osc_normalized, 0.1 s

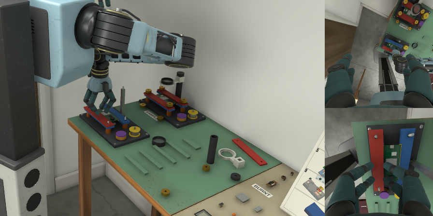R 309 -10 77, 0 0 -100, 91 -41 0, 19, tips 19 -18 130, 19 17 130, -19 17 129, -19 -17 129. L 398 108 438, 0 0 -100, 0 -100 0, 112, tips 19 66 131, 19 -66 131, -19 -66 131, -19 66 131. Base. Camera -737 -825 759, 79 42 -45, 50 -86 8

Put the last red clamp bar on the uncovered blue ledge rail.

[0.033, -0.122, 0.027, 0.001, 0.001, -0.143, 0.79, 0.000, -0.028, 0.007, 0.000, 0.048, 0.012, 0.000, 0.050, 0.012, 0.000, -0.050, 0.012, 0.000, 0.000, 0.000, 0.000, 0.000, 0.000, -1.00, 0.000, 0.000, 0.000, 0.000, 0.000, 0.000, 0.000, 0.000, 0.000, 0.000, 0.000, 0.000, 0.000, 0.000, 0.000]
